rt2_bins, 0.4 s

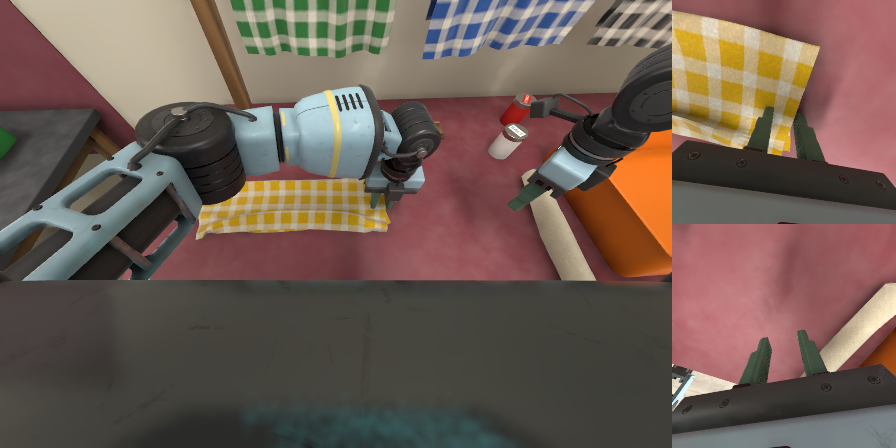R 420 -353 922, 0 0 -100, 66 -75 0, 35. L 474 -110 813, 0 6 -100, 0 -100 -6, 27. Base. Head 0 63. Camera 182 0 1276, 45 0 -89, 0 -100 0

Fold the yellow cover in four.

0 128 128 128 128 128 128 174 128 134 128 128 127 128 214 128 128 128 128 128
